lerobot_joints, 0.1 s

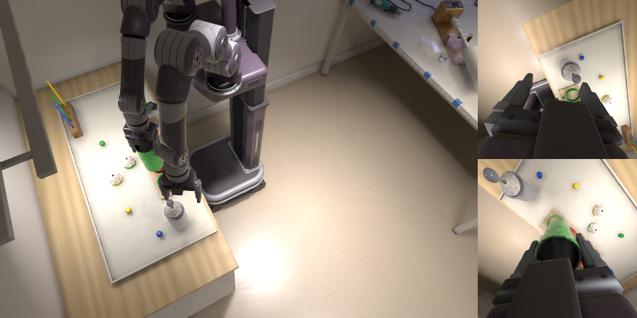R joints -53 52 11 71 -1 37 1, 389 240 1120, 10 12 -99, 79 -61 1, 73. L joints 42 33 13 114 -16 10 31, 344 461 1121, 10 15 -98, 85 -53 0, 94. Torso joints 943. Base. Camera 362 883 2101, -22 -42 -88, -89 46 0
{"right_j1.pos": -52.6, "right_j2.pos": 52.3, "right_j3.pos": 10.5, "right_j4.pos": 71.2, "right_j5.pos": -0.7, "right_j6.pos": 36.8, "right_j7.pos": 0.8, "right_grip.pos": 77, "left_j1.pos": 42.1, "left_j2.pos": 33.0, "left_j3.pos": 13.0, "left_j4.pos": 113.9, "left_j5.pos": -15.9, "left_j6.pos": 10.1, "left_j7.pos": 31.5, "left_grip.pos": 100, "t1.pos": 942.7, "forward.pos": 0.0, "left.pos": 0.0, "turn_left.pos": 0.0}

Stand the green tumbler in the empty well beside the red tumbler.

{"right_j1.pos": -53.6, "right_j2.pos": 57.4, "right_j3.pos": 11.7, "right_j4.pos": 68.5, "right_j5.pos": 0.0, "right_j6.pos": 33.3, "right_j7.pos": -0.2, "right_grip.pos": 67, "left_j1.pos": 42.0, "left_j2.pos": 33.0, "left_j3.pos": 13.0, "left_j4.pos": 113.8, "left_j5.pos": -16.0, "left_j6.pos": 10.2, "left_j7.pos": 31.7, "left_grip.pos": 100, "t1.pos": 942.7, "forward.pos": 0.0, "left.pos": 0.0, "turn_left.pos": 0.0}
